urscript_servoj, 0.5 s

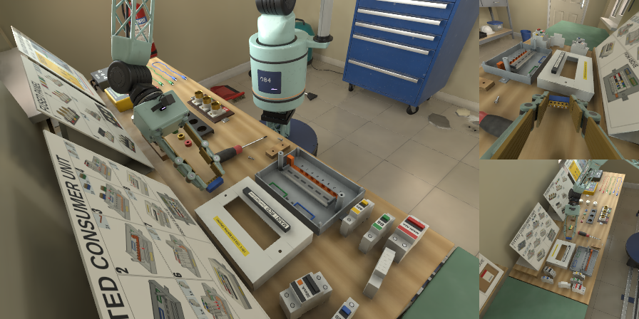R joints 9 51 100 79 54 33, 905 135 48, 26 77 -59, 95 -30 3, 48. Torso joints 40. Base. Camera 1275 465 534, -63 -39 -67, -44 89 -10
servoj([0.1557, 0.8937, 1.7535, 1.3731, 0.9505, 0.5725])
rq_move(185)
set_torso([0.040])
set_base([0.000, 0.000, 0.0000])

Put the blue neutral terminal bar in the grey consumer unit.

servoj([-0.0854, 0.7228, 1.7019, 0.7917, 0.6320, 0.8000])
rq_move(203)
set_base([0.000, 0.000, 0.0002])
